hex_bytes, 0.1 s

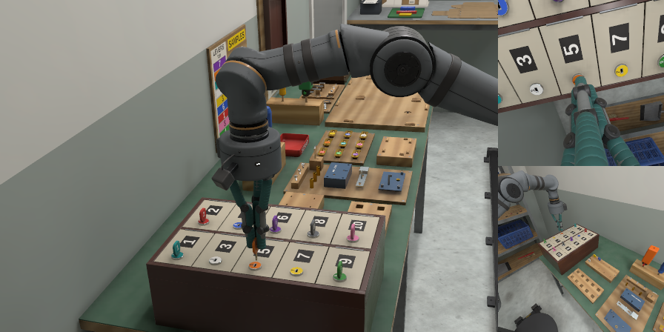R -22 568 937, 0 100 0, 98 0 22, 5. Base. Camera 755, -3 41 91, 100 6 0

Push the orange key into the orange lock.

80F7F781B800800800FFF800800800
